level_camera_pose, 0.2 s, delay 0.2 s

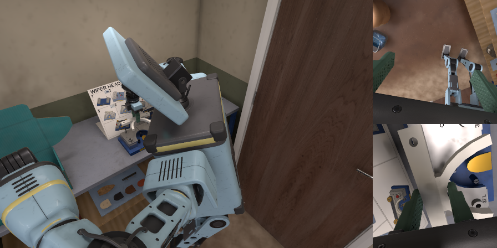R -260 779 972, 1 100 0, 59 0 -81, 35. L -342 586 295, 0 100 0, 4 0 100, 110. Base. Camera 1770, 2 64 77, 100 -3 0
R435695493501600500559500419035 L415646324500600500504500600110 B500500500

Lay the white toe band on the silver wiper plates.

R434698492501600500562499422000
